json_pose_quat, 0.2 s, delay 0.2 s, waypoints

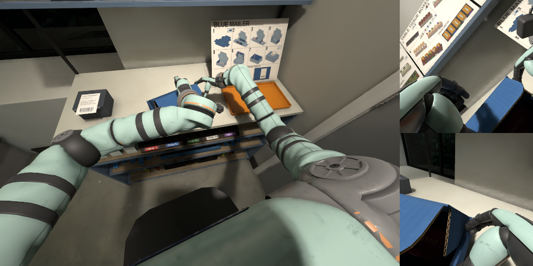R 583 -222 78, -9 64 -77, 99 14 0, 70, tips 12 -2 104, 18 81 106, 3 81 105. L 494 -126 182, 51 -1 -86, -86 -2 -51, 60, tips 13 -3 104, 18 -76 105, 3 -75 105. Base. Camera 137 -30 532, 46 -23 -86, -37 -93 5
{"right": {"position": [0.583, -0.222, 0.078], "rotation": [0.259, -0.616, -0.710, -0.223], "gripper": 0.070, "thumb": [0.012, -0.002, 0.104], "index": [0.018, 0.081, 0.106], "middle": [0.003, 0.081, 0.105]}, "left": {"position": [0.494, -0.126, 0.182], "rotation": [0.183, -0.688, 0.675, -0.192], "gripper": 0.060, "thumb": [0.013, -0.003, 0.104], "index": [0.018, -0.076, 0.105], "middle": [0.003, -0.075, 0.105]}, "base": [0.000, 0.000, 0.000]}

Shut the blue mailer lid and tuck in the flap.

{"right": {"position": [0.583, -0.222, 0.076], "rotation": [0.256, -0.615, -0.713, -0.219], "thumb": [0.013, -0.002, 0.104], "middle": [0.004, 0.080, 0.106]}, "left": {"position": [0.528, -0.114, 0.167], "rotation": [-0.005, -0.773, 0.634, 0.000], "middle": [0.004, -0.075, 0.105]}}
